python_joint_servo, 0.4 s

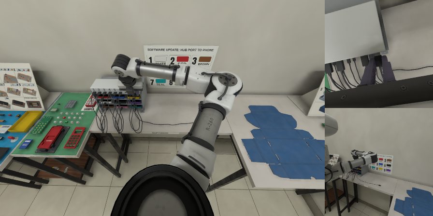R joints 38 100 -85 113 81 -86 77, 743 149 173, 35 -1 -94, -2 -100 0, 15. Torso joints 646. Base. Head 0 49. Camera 248 0 615, 66 0 -75, 0 -100 0
arm.servo_j([0.660, 1.744, -1.484, 1.967, 1.418, -1.500, 1.343])
arm.gripper.move(0.015)
torso.move(0.646)
base.move(0.000, 0.000, 0.000)
head.move(-0.002, 0.850)

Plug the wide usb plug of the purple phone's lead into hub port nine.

arm.servo_j([0.651, 1.739, -1.489, 1.937, 1.408, -1.494, 1.324])
arm.gripper.move(0.000)
head.move(-0.004, 0.850)
